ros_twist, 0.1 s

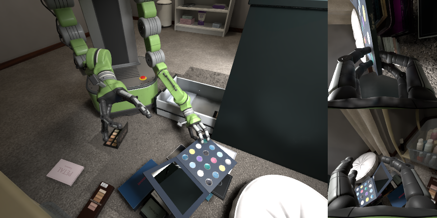R 708 -15 450, 91 16 -39, 0 -93 -37, 64, tips 18 -74 147, 18 6 146, -18 74 147, -18 -74 147. L 618 330 110, 87 13 -48, -48 -7 -88, 15, tips 17 -1 131, 18 -33 147, -18 -30 146, -18 1 140. Camera 1030 16 783, -71 20 -67, 28 96 -2

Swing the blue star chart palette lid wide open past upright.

right_twist: {linear: {x: 0.000, y: 0.000, z: 0.000}, angular: {x: 0.00, y: 0.00, z: 0.00}}
right_gripper: {position: 0.063}
right_thumb: {thumb_x: 0.000, thumb_y: 0.000, thumb_z: 0.000}
right_index: {index_x: 0.000, index_y: 0.000, index_z: 0.000}
right_middle: {middle_x: 0.000, middle_y: 0.000, middle_z: 0.000}
right_ring: {ring_x: 0.000, ring_y: 0.000, ring_z: 0.000}
left_twist: {linear: {x: 0.000, y: 0.000, z: 0.000}, angular: {x: 0.00, y: 0.00, z: 0.00}}
left_gripper: {position: 0.030}
left_thumb: {thumb_x: 0.003, thumb_y: 0.108, thumb_z: 0.063}
left_index: {index_x: 0.000, index_y: 0.017, index_z: -0.007}
left_middle: {middle_x: 0.000, middle_y: 0.000, middle_z: 0.000}
left_ring: {ring_x: 0.000, ring_y: 0.031, ring_z: 0.015}
